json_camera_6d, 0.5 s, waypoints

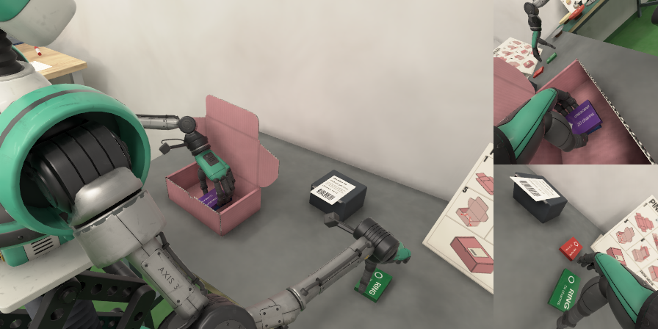R 296 245 856, 2 82 57, 66 -43 61, 96, tips 15 -17 121, 21 111 122, 4 110 124, -13 110 120, -28 104 102. L -98 95 1100, 1 84 54, -73 -36 58, 50, tips 15 -13 124, 21 -78 125, 4 -78 125, -13 -77 122, -28 -74 109. Base. Camera 1510, 0 -83 -56
{"right": {"position": [0.296, 0.245, 0.856], "rotation": [-0.748, -0.364, 0.555, 0.664, -0.434, 0.609], "gripper": 0.096, "thumb": [0.015, -0.017, 0.121], "index": [0.021, 0.111, 0.122], "middle": [0.004, 0.110, 0.124], "ring": [-0.013, 0.110, 0.120], "little": [-0.028, 0.104, 0.102]}, "left": {"position": [-0.098, 0.095, 1.100], "rotation": [-0.684, 0.405, -0.607, -0.729, -0.362, 0.580], "gripper": 0.050, "thumb": [0.015, -0.013, 0.124], "index": [0.021, -0.078, 0.125], "middle": [0.004, -0.078, 0.125], "ring": [-0.013, -0.077, 0.122], "little": [-0.028, -0.074, 0.109]}, "base": [0.000, 0.000, 0.000]}

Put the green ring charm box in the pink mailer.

{"right": {"position": [0.296, 0.267, 0.876], "rotation": [-0.747, -0.362, 0.557, 0.664, -0.436, 0.607], "gripper": 0.073, "thumb": [0.015, 0.000, 0.125], "index": [0.021, 0.087, 0.126], "middle": [0.004, 0.085, 0.125], "ring": [-0.013, 0.088, 0.122], "little": [-0.028, 0.087, 0.109]}, "left": {"position": [-0.099, 0.096, 1.102], "rotation": [-0.684, 0.402, -0.609, -0.730, -0.362, 0.580], "gripper": 0.035, "thumb": [0.016, -0.035, 0.120], "index": [0.021, -0.067, 0.124], "middle": [0.004, -0.072, 0.124], "ring": [-0.012, -0.074, 0.122], "little": [-0.028, -0.074, 0.109]}, "base": [0.000, 0.000, 0.000]}
